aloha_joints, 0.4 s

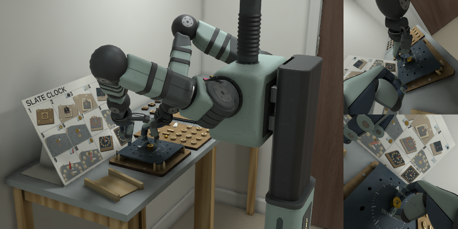R joints 121 -12 54 121 69 15 55, 405 -25 53, -1 -1 -100, 96 -29 0, 22, tips 11 22 104, 20 57 105, 5 56 104, -8 36 47. L joints 131 44 38 129 20 -2 -77, 407 111 110, 1 0 -100, -42 91 0, 0, tips 18 -37 67, 14 -41 105, 5 -36 62, -8 -34 55. Torso joints 717. Base. Camera -424 1337 741, 45 -83 -34, -88 -48 0
[2.294, 0.772, 0.656, 2.249, 0.351, -0.034, -1.346, 0.00, 0.018, -0.037, 0.067, 0.014, -0.041, 0.105, 0.005, -0.036, 0.062, -0.008, -0.034, 0.055, 2.109, -0.214, 0.939, 2.110, 1.208, 0.260, 0.958, 0.28, 0.011, 0.022, 0.104, 0.020, 0.057, 0.105, 0.005, 0.056, 0.104, -0.008, 0.036, 0.047, 0.717, 0.000, 0.000, 0.000]

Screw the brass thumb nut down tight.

[2.293, 0.769, 0.657, 2.249, 0.351, -0.033, -1.343, 0.00, 0.018, -0.037, 0.067, 0.014, -0.040, 0.105, 0.005, -0.036, 0.062, -0.008, -0.034, 0.056, 2.120, -0.151, 0.911, 2.174, 1.121, 0.384, 0.776, 0.34, 0.012, 0.019, 0.104, 0.020, 0.060, 0.105, 0.005, 0.059, 0.104, -0.008, 0.035, 0.050, 0.717, 0.000, 0.000, 0.000]
